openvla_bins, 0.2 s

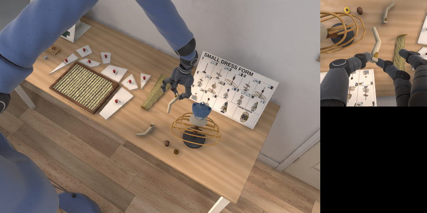R 87 -59 1329, -13 58 80, -80 -54 26, 37, tips 0 -16 177, 15 71 178, -15 16 180. Base. Camera 2087, 0 -53 -85

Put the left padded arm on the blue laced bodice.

140 119 110 137 155 133 37 128 128 128 128 128 128 128 128 128 128 128 128
